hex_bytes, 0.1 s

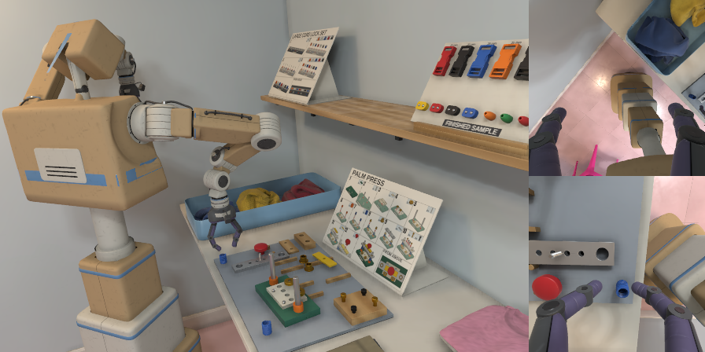R -196 641 1276, 0 100 0, -95 0 -32, 37, tips 0 -27 146, 0 27 147. L -549 245 1657, 0 100 0, 90 0 -43, 126, tips 0 75 146, 0 -74 147. Base. Camera 1497, -3 30 95, 99 10 0

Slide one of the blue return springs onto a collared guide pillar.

784823845800800800B4F800800800800800800800800800800800800000800800800800800800800800800
